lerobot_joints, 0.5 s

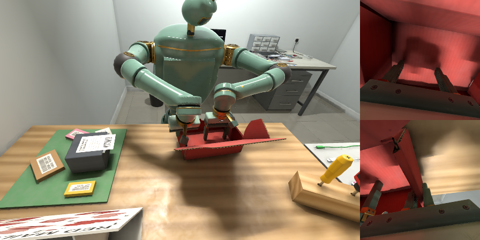R joints 112 11 -108 67 160 -116 83, 527 -70 47, -43 -4 -90, 12 -99 -2, 14. L joints 106 26 -99 99 118 -98 107, 520 88 15, 1 0 -100, 5 -100 0, 79. Torso joints 188. Base. Camera 1044 -144 498, -80 11 -59, 9 99 5
{"right_j1.pos": 112.4, "right_j2.pos": 11.0, "right_j3.pos": -108.3, "right_j4.pos": 67.3, "right_j5.pos": 160.4, "right_j6.pos": -115.6, "right_j7.pos": 83.5, "right_grip.pos": 13, "left_j1.pos": 106.5, "left_j2.pos": 25.9, "left_j3.pos": -98.6, "left_j4.pos": 99.5, "left_j5.pos": 118.5, "left_j6.pos": -98.1, "left_j7.pos": 106.7, "left_grip.pos": 72, "t1.pos": 188.4, "forward.pos": 0.0, "left.pos": 0.0, "turn_left.pos": 0.0}

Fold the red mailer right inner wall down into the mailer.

{"right_j1.pos": 108.9, "right_j2.pos": 10.2, "right_j3.pos": -108.7, "right_j4.pos": 65.4, "right_j5.pos": 156.3, "right_j6.pos": -113.4, "right_j7.pos": 81.7, "right_grip.pos": 13, "left_j1.pos": 105.5, "left_j2.pos": 25.1, "left_j3.pos": -99.5, "left_j4.pos": 98.5, "left_j5.pos": 117.6, "left_j6.pos": -98.1, "left_j7.pos": 106.5, "left_grip.pos": 73, "t1.pos": 187.2, "forward.pos": 0.0, "left.pos": -0.1, "turn_left.pos": 0.0}
